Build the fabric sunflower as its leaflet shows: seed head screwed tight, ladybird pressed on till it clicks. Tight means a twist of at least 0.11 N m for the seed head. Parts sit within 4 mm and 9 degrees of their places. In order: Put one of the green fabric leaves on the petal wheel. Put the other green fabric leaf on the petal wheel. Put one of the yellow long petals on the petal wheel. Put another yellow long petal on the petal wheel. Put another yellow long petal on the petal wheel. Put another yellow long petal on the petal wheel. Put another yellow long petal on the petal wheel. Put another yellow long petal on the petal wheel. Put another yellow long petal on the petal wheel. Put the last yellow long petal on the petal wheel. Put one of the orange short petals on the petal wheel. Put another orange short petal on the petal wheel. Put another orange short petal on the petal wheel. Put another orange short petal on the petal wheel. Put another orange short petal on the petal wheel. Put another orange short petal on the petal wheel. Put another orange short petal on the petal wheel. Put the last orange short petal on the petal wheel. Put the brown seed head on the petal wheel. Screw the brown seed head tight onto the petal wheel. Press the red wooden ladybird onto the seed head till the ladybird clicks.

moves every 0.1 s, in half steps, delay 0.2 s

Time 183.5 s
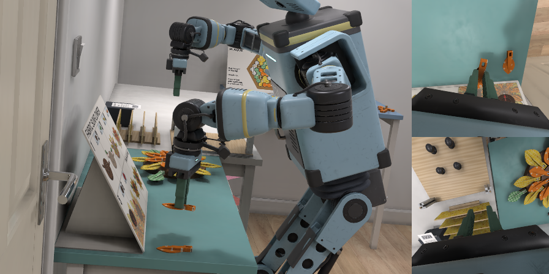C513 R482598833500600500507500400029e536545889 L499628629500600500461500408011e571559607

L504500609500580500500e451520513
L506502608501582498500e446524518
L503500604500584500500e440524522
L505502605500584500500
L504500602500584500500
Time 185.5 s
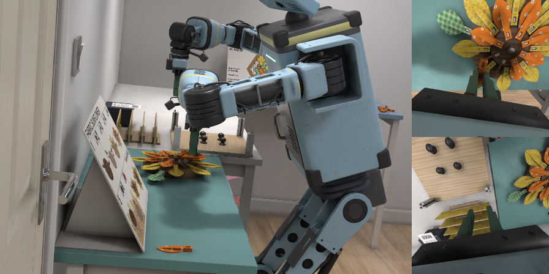C513 R482598833500600500507500400029e536545889 L503629748501600499525500597011e504576674

L499518515
hold
hold
hold
hold
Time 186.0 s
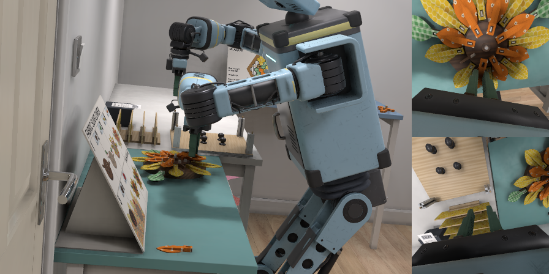C513 R482598833500600500507500400029e536545889 L504633756500600500531500595011e504578679

L501502498
L501506498
L503510499
L503512499
L501512498
L499510497
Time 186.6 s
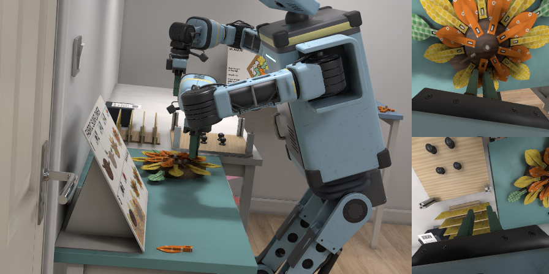C513 R482598833500600500507500400029e536545889 L504635756501600500531500595011e505579678

L500510500
L500512500
L500514500
L500510500
hold
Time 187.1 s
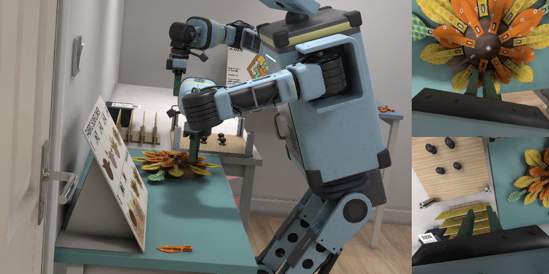C513 R482598833500600500507500400029e536545889 L504638756500600500531500595011e505580678

hold
L500500500
hold
hold
hold
L500500500500500500517
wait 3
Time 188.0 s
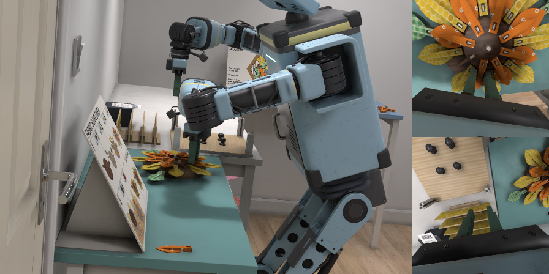C513 R482598833500600500507500400029e536545889 L504638756501600500531500595028e505580678

L499496497
L499480485500498500500
L499466466500492500500
L499466428499470502500
L496476393500448500500
L495488376500434500500
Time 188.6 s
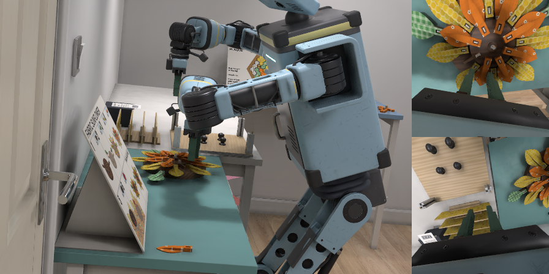C513 R482598833500600500507500400029e536545889 L504633750500600500526500597028e506578670

L497496377500426500500
L497500381500422500500
L497502383501420498500
L496502387501418498500
L495500389498416499500
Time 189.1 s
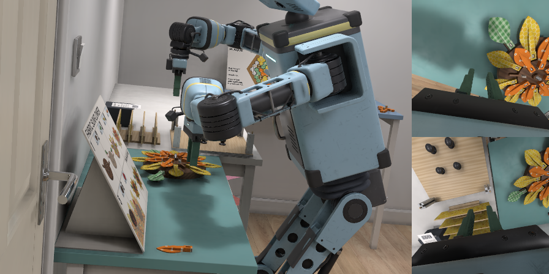C513 R482598833500600500507500400029e536545889 L503631717500600501460499592028e522577638

L496500391498416499500
L496500391500414500500e578472431
L497500394500414500500
L496498393500414500500
L496500393501414498500
